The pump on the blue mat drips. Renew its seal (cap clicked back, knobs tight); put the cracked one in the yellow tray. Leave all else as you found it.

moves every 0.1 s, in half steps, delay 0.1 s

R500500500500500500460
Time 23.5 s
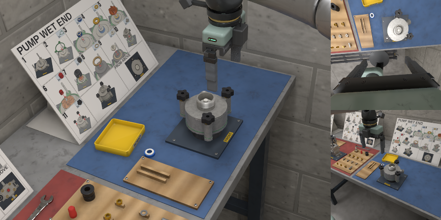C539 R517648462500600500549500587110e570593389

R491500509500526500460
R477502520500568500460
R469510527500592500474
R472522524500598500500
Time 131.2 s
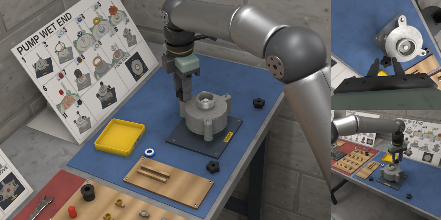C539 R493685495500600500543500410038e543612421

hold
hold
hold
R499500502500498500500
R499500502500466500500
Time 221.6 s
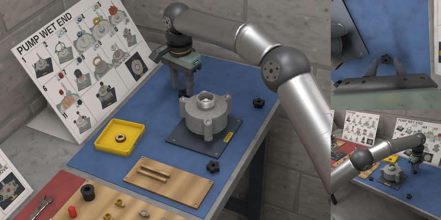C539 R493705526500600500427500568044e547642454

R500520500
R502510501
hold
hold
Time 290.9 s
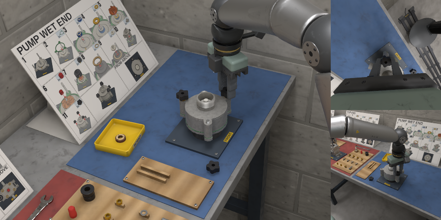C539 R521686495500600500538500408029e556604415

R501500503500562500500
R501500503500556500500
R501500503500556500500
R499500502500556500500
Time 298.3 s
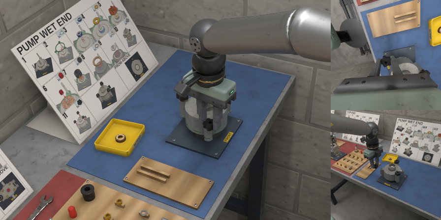C539 R508682462500600500415500553029e565596397

R500502536500404500500
R497504532502410501500
R499504520500444500500
hold
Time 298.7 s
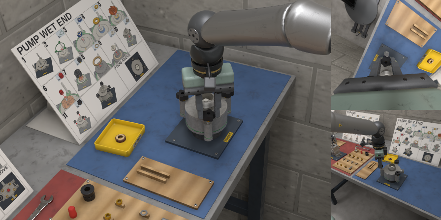C539 R508682469500600500401500483029e564598403

hold
hold
R498502499500478500500
R496504498500460500500
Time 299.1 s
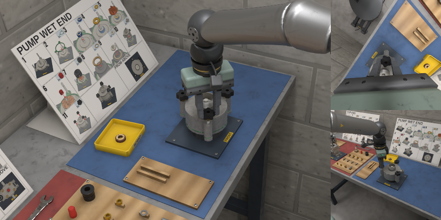C539 R508682470500600500403500475029e564598404

R498510499500472500500
R500512500
R500508500
hold
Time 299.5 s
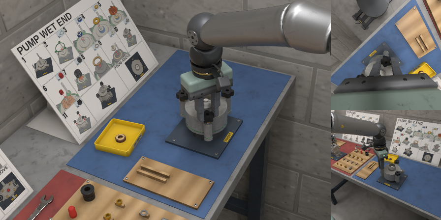C539 R508684470500600500410500457029e564598405

hold
R498504499502544501500
R497504501502590501500
R497504501500606500500
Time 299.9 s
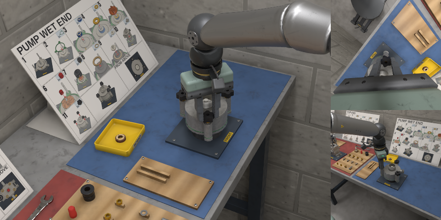C539 R507684470500600500402500478029e564598405

R497504501499608502500
R497504501500608500500
R497504501500608500500
R497504501500610500500
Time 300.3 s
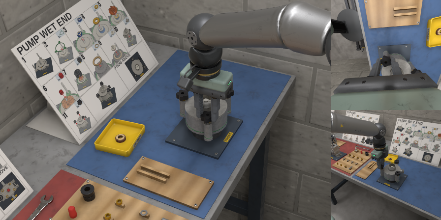C539 R507684470500600500417500556029e562598404

R496504503500608500500
R498504504500608500500
R498504504500608500500
R498504504500608500500
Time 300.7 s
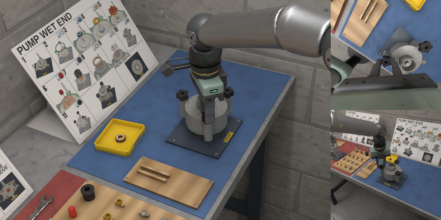C539 R507684470500600500485500599029e561598403

R498504504500610500500
R498504504500610500500
R499504502502608501500
R501504503502608501500
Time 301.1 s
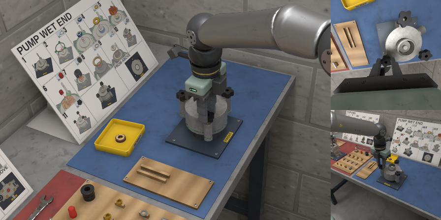C539 R507684470500600500562500578029e559598402

R501504503500608500500
R501504503500608500500
R501504503500608500500
R501504503500608500500
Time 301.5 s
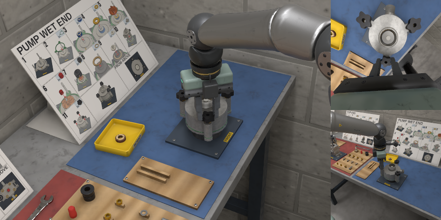C539 R507684471500600500600500508029e558598401

R502504501500610500500
R502504501500610500500
R502504501500608500500
R500504500500608500500
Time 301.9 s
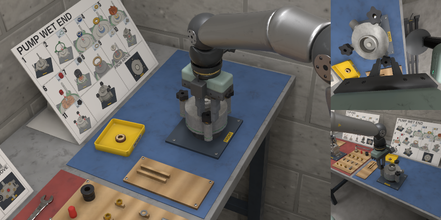C539 R508684470500600500574500432029e556598399

R500504500500608500500
R500504500500608500500
R500504500500610500500
R500504500500610500500
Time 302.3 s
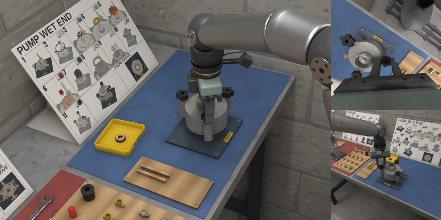C539 R508684470500600500501500400029e555598398

R500504500500600500500
R500502500500562500500
hold
R500502500500506500500
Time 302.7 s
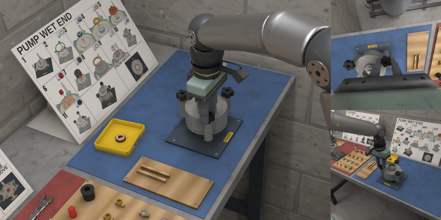C539 R508684470500600500446500416029e553598397

hold
hold
R499500502500500500510
R496500503500492500509
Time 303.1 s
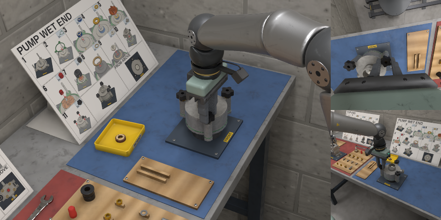C539 R508684470500600500445500416034e553598397

R497498501500454500500
R500498500500414500500
R500500500500396500500
R499500502500392500500
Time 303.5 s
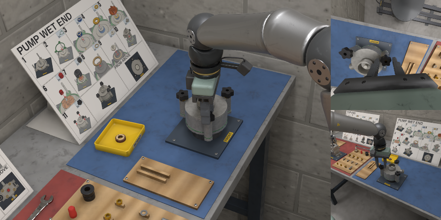C539 R507684470500600500487500401038e554598397

R500500500500390500500
R500500500500390500500
R500500500500392500500
R500500500500392500500
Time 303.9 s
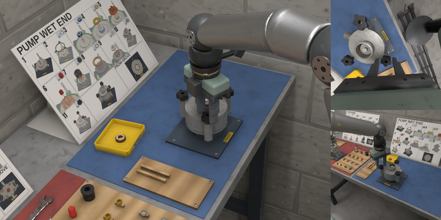C539 R507684470500600500566500424038e555598399

R500500500500392500500
R500500500500392500500
R500500500500392500500
R500500500500392500500
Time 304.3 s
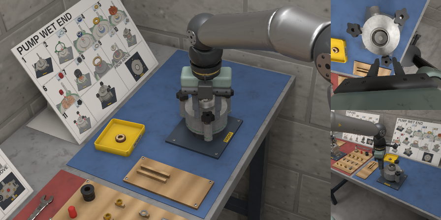C539 R507684470500600500600500498038e557598400

R500500500500390500500
R500500500500390500500
R500500500500392500500
R500500500500392500500
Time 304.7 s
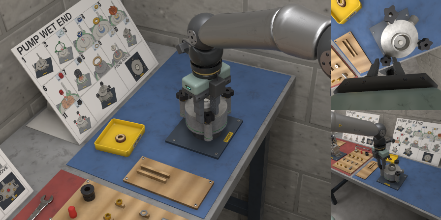C539 R507684470500600500568500573038e558598401

R500500500501392498500
R500500500501392498500
R500502500500392500500
R502502501500392500500
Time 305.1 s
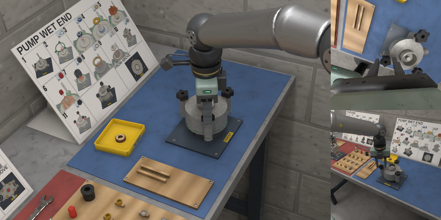C539 R507684470500600500492500600038e560598402

R500500500500390500500
R500500500500390500500e513500509
R500500500500392500500
R500500500500400500500
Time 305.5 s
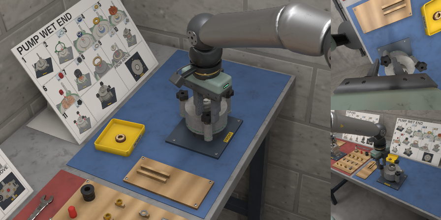C539 R507684470500600500420500560038e562598403

R498500499500438500500
R502500501500480500500
hold
R500500500500500500463
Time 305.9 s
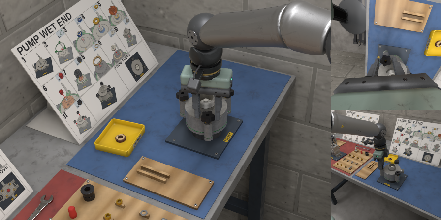C539 R507684470500600500404500526038e563598404

hold
hold
R498500499
R498500499500508500500
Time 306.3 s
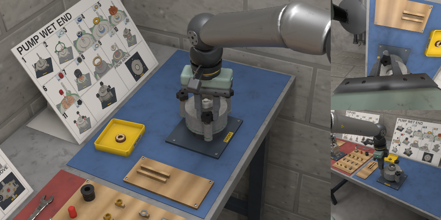C539 R507684470500600500404500526029e563598404

R498500499500546500500
R498500499500584500500
R498500499500602500500
R498500499500606500500
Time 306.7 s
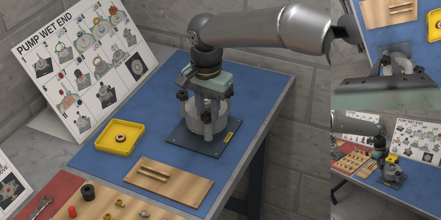C539 R508684470500600500423500564029e562598404

R498500499500606500500
R497500501500606500500
R497500501500606500500
R497500501500606500500
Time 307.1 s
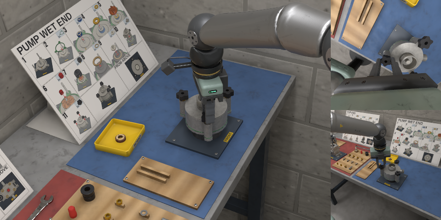C539 R508684470500600500494500600029e561598402

R497500501500606500500
R497500501500608500500
R496500503500608500500
R496500503500606500500
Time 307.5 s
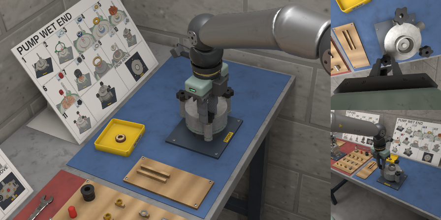C539 R508684470500600500568500573029e559598401

R498500504500606500500
R498500504502606501500
R498500504502606501500
R498500504500606500500
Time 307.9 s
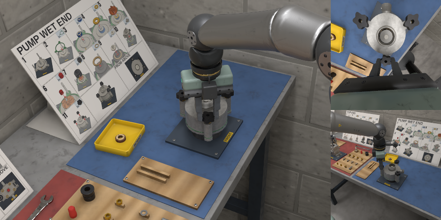C539 R507684470500600500600500501029e558598400

R498500504500608500500
R500500504500608500500
R501500503500606500500
R501500503500606500500
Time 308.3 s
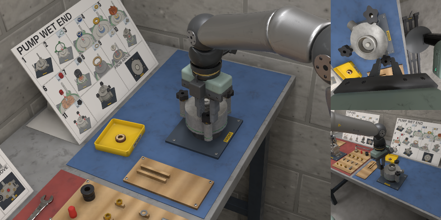C539 R507684470500600500570500428029e556598399

R501500503500606500500
R501500503500606500500
R501500503500606500500
R502500501500606500500
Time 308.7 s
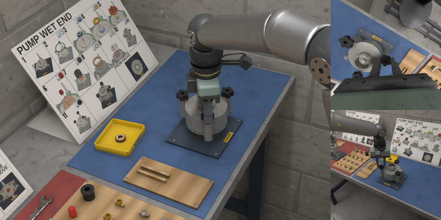C539 R507684470500600500495500400029e554598398

R502500501500604500500
R502500501500596500500
R502500501500560500500
R500500500500522500500
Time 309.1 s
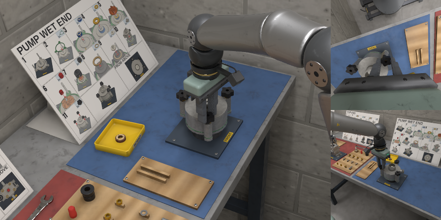C539 R507684470500600500430500429029e553598397

hold
hold
R500500500500498500510
R500500500500498500509
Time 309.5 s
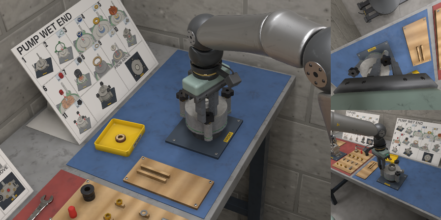C539 R507684470500600500427500432029e552599397

hold
hold
R500500500500492500500
R500500500500454500500
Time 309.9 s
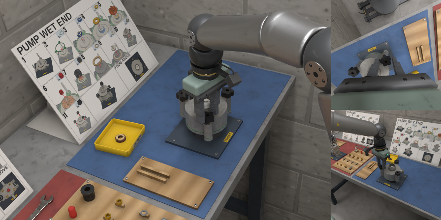C539 R507684470500600500428500431038e552599397

R500500500500414500500
R500498500500396500500
R500498500500392500500
R502500501500392500500
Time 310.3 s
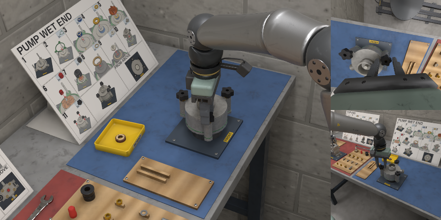C539 R507684470500600500484500401038e554598397

R500500500500392500500
R500500500500390500500
R500500500500390500500
R500500500500392500500
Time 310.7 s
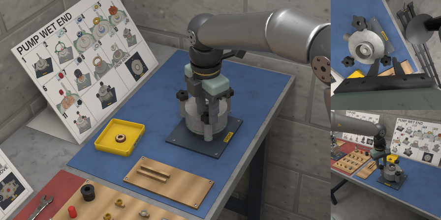C539 R507684470500600500563500422038e555598399

R500500500500392500500
R500500500500392500500
R500500500500392500500
R500500500500392500500
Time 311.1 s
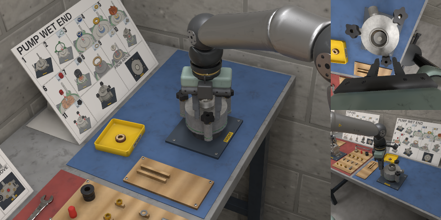C539 R507684470500600500600500495038e557598400

R500500500500392500500
R500500500500390500500
R500500500500390500500
R500500500500392500500
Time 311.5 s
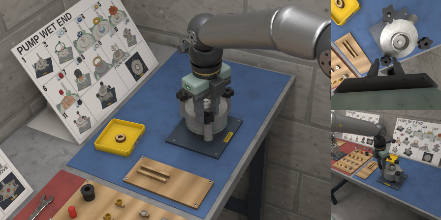C539 R507684470500600500570500571038e558598401

R500500500500392500500
R500500500500392500500
R500500500502392501500
R500500500502392501500
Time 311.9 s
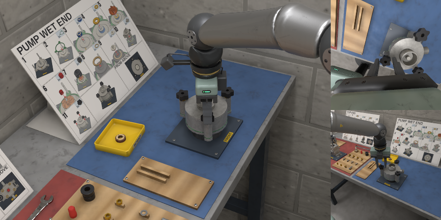C539 R507684470500600500495500600038e560598402

R501500498500392500500
R500502500500392500500
R500500500500398500500
R500500500500438500500
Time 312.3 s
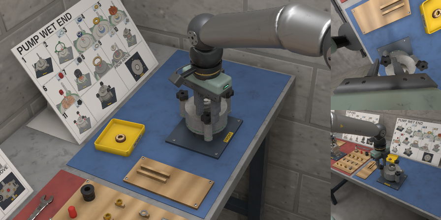C539 R507684470500600500423500564038e561598403

R500500500500480500500
hold
R500500500500500500463
hold
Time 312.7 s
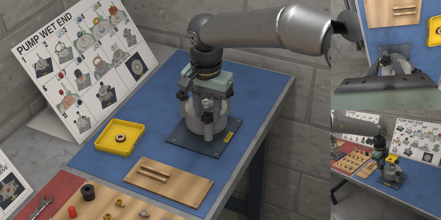C539 R507684470500600500412500548037e562598403

hold
hold
R499500502500508500500
R499500502500544500500
R499500502500580500500
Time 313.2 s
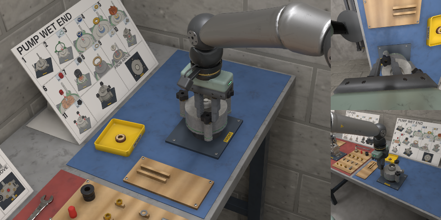C539 R507684470500600500414500550029e562598403

R499500502500598500500
R499500502500602500500
R499500502500602500500
R499500502500602500500
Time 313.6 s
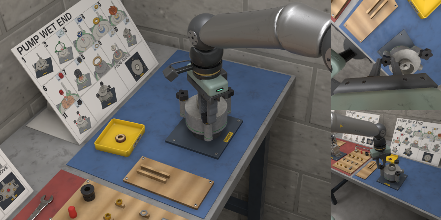C539 R507684470500600500465500594029e560598402

R499500502500602500500e500500500
R499500502500602500500
R499500502500602500500
R499500502500602500500
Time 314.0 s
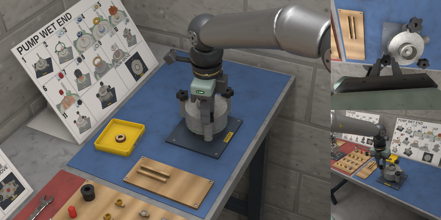C539 R507684470500600500540500591029e560598402

R499500502500602500500
R499500502500600500500
R499500502500602500500
R499500502500602500500
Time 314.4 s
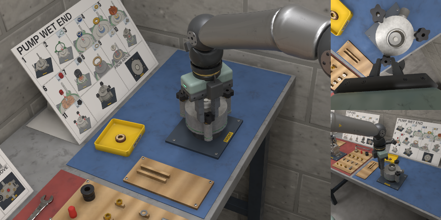C539 R507684470500600500593500537029e558598401

R499500502500602500500
R499500502500602500500
R499500502500602500500
R499500502500602500500
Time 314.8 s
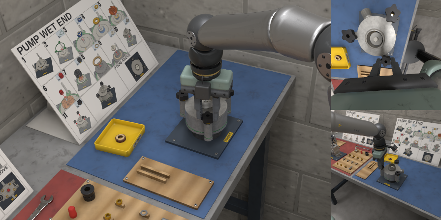C539 R507685470500600500592500462029e557598400

R499500502500602500500
R499500502500602500500
R499500502500600500500
R499500502502600501500
